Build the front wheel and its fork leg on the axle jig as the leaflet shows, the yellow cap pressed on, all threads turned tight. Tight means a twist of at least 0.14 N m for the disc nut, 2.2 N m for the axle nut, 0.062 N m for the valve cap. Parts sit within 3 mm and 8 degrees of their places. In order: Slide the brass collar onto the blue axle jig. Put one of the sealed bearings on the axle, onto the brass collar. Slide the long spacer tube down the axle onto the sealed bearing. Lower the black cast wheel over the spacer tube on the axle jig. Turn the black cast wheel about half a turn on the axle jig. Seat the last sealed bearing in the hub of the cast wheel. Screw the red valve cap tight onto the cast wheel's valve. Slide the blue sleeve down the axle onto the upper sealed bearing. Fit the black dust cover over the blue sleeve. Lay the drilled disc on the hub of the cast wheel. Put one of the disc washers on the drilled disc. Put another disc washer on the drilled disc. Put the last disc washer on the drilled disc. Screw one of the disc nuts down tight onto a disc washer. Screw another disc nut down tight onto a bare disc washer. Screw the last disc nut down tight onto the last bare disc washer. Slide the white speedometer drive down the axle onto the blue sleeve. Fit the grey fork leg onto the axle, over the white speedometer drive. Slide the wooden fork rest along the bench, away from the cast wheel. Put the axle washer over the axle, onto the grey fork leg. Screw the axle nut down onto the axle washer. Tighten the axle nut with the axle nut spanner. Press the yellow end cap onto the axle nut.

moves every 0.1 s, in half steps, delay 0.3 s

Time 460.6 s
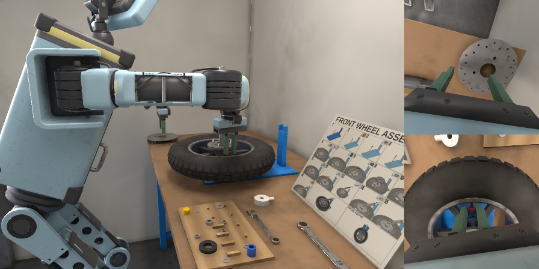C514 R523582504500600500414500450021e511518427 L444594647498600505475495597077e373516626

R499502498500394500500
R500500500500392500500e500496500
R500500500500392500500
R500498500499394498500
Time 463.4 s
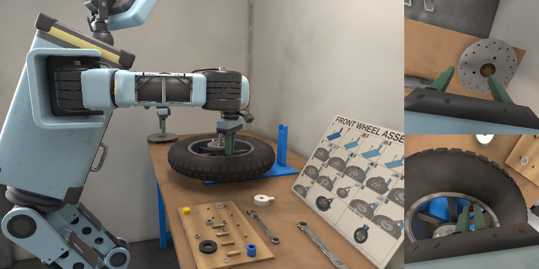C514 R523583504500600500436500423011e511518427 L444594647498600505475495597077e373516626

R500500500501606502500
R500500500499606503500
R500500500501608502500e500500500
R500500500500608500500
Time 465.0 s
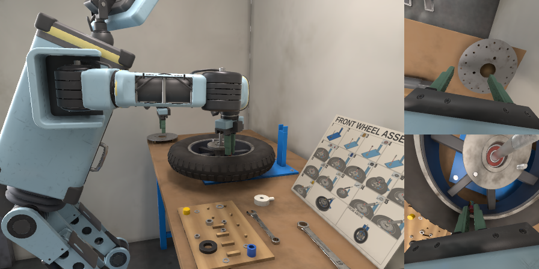C514 R523583503501600499573500568011e511519428 L444594647498600505475495597077e373516626

hold
R500500500
hold
R500500500502500499510
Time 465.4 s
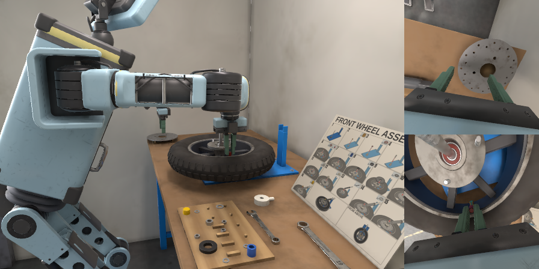C514 R523583503501600499599500517011e511519428 L444594647498600505475495597077e373516626

R500500500502500499507
hold
hold
hold
hold
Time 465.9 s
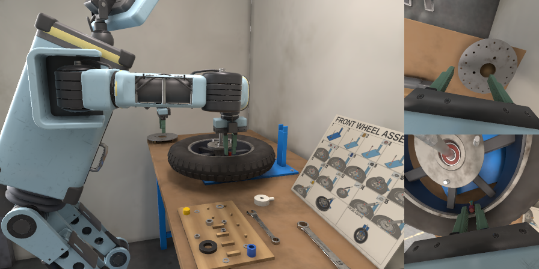C514 R523583503501600499599499516018e511519427 L444594647498600505475495597077e373516626

R500490500
R500478496
R501468477
R501468454500500500504
R502480431
R503496412e492490416
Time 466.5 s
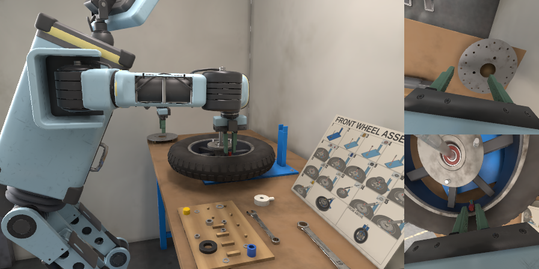C514 R523580503501600500599499516018e511518427 L444594647498600505475495597077e373516626

R502506402e486494410
R502510402498500501504e481500408
R500518402e475508411
R503520403e469508412
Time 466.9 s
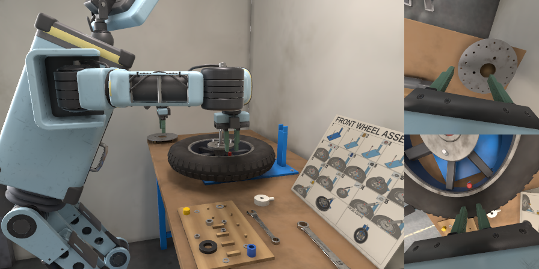C514 R523576489501600500599499516022e510515412 L444594647498600505475495597077e373515626

R503524403e464508415
R503526403e459508420
R501526404e455510424
R501526404500500500503e452506426
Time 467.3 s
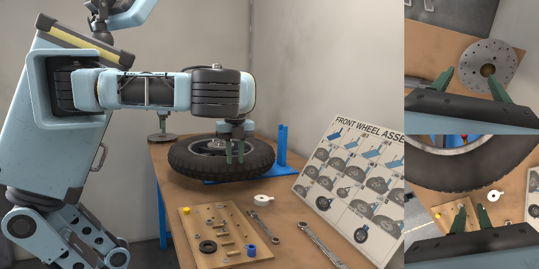C514 R524579467501600499599499516026e505516392 L444594647498600505475495597077e373516626

R503526403e449502430
R503524403
R503522403
R503526403
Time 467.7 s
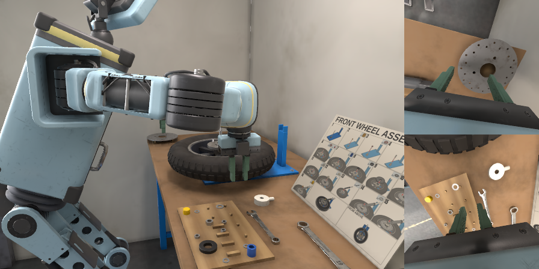C514 R525585446501600500599499516027e495518375 L444594647498600505475495597077e373515626

R501526404
R501524404
R502524406498500501503
R502522415
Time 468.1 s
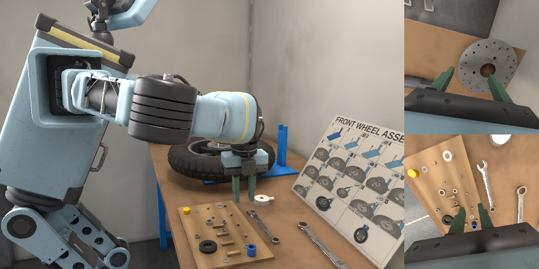C514 R525591424501600500599499516029e483519361 L444594647498600505475495597077e373516626

R500516436
R501510459
R501506481
hold
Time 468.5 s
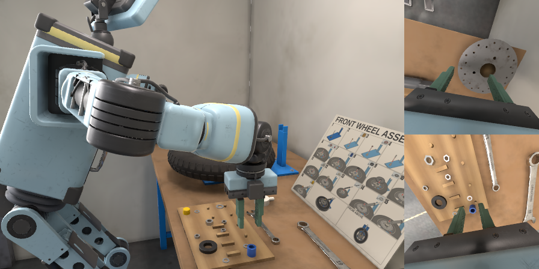C514 R526596404500600500599500516032e472520353 L444594647498600505475495597077e373516626

R500500500
hold
hold
hold
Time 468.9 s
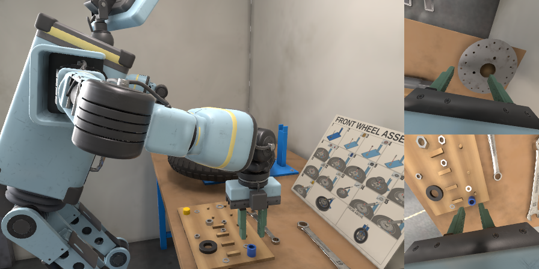C514 R526598399500600500599500516032e469520351 L444594647498600505475495597077e373516626

hold
R501508502
R501518502
R502528504
R502534504e514502509
R499530503501500502500
R501522502
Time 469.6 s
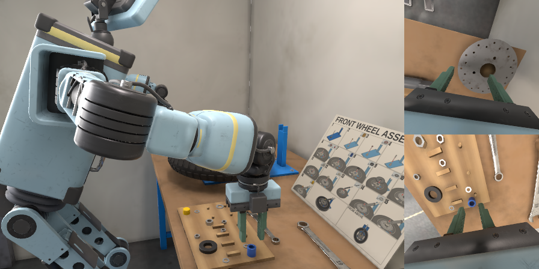C514 R526600399500600500599500516032e470520352 L444594647498600505475495597077e373516626

R500516500
R500510500
hold
hold
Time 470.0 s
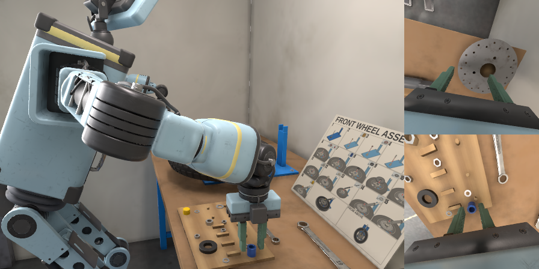C514 R526606399499600500599501516032e472521353 L444594647498600505475495597077e373515626

R501500502502500499468
hold
R500500500500500500500
hold
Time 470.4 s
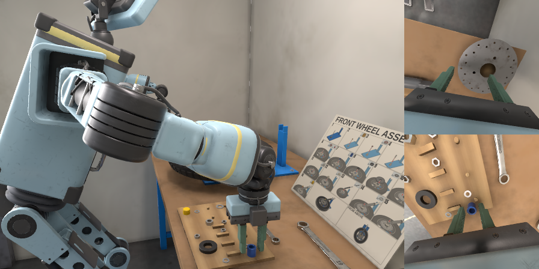C514 R526607399499600500599501516032e472521353 L444594647498600505475495597077e373515626

hold
hold
R499488503
R500474509
R499462528500498500500
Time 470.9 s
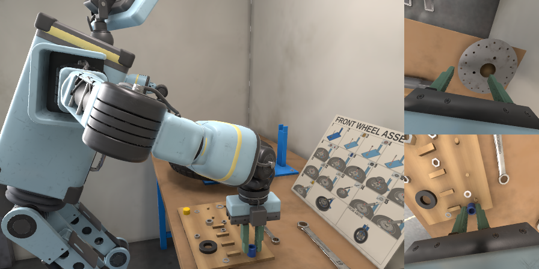C514 R526607400499600500599501516019e472521353 L444594647498600505475495597077e373515626

R496454552500494500500
R495454575500492500500
R493458592500492500500
R494460599500492500500e553492540
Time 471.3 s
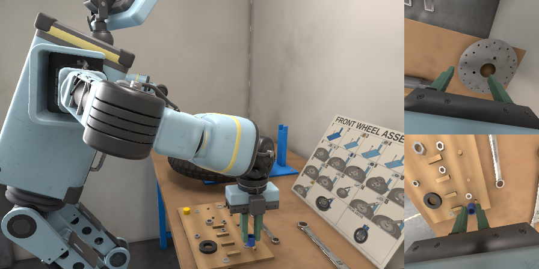C514 R526601404500600500598500517019e472521353 L444594647498600505475494597077e373515626

R494460599500490500500e557488547
R494460599500490500500e557490551
R495460600501490502500e558490558
R492462600501490502500
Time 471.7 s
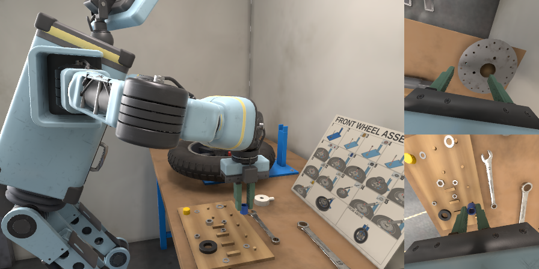C514 R524591424500600500597500524019e481519360 L444594647498600505475494597077e373515626

R494460599500492500500
R494460599500490500500
R494460599500490500500
R494462599502490499500e541480578
